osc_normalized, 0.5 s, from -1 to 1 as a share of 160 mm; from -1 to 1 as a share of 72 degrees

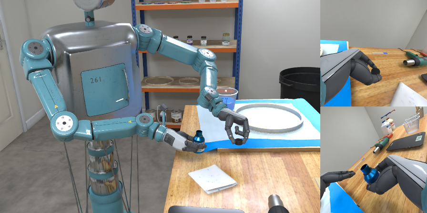R 533 150 83, 34 88 -33, 92 -39 -9, 16, tips 10 22 123, 17 60 125, 6 46 60. L 610 260 92, 60 -52 -61, -67 -74 -2, 11, tips 16 -28 124, 16 -63 125, 7 -44 63. Camera 1312 -589 660, -75 54 -37, 60 80 -4

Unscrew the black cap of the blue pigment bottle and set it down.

[-0.005, 0.044, -0.249, 0.002, -0.002, -0.003, 0.97, 0.000, 0.000, 0.000, 0.000, 0.000, 0.000, 0.000, 0.000, 0.000, 0.002, 0.010, -0.373, 0.000, 0.001, 0.002, 1.00, 0.000, 0.000, 0.000, 0.000, 0.000, 0.000, 0.000, 0.000, 0.000]
